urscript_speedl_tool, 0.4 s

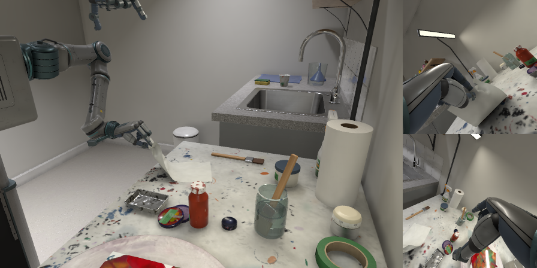R -179 -24 634, 17 97 17, 97 -13 -21, 65, tips 15 -10 122, 15 103 119, 6 37 87, -9 31 79, -19 32 71. L -185 371 845, 74 65 -15, -64 76 12, 0, tips 13 -42 122, 18 -52 120, 7 -33 70, -8 -29 64, -17 -31 57. Camera 476, -1 37 93, 100 2 0

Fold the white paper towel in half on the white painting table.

speedl(in_tool([0.084, 0.114, 0.096, -0.26, 0.82, 0.20]), a=5) # right
rq_move(76) # right
set_thumb([0.000, 0.000, 0.000]) # right
set_index([0.000, 0.000, 0.000]) # right
set_middle([0.000, 0.000, 0.000]) # right
set_ring([0.000, 0.000, 0.000]) # right
set_little([0.000, 0.000, 0.000]) # right
speedl(in_tool([0.000, 0.000, 0.000, 0.00, 0.00, 0.00]), a=5) # left
rq_move(254) # left
set_thumb([0.000, 0.000, 0.000]) # left
set_index([0.000, 0.000, 0.000]) # left
set_middle([0.000, 0.000, 0.000]) # left
set_ring([0.000, 0.000, 0.000]) # left
set_little([0.000, 0.000, 0.000]) # left
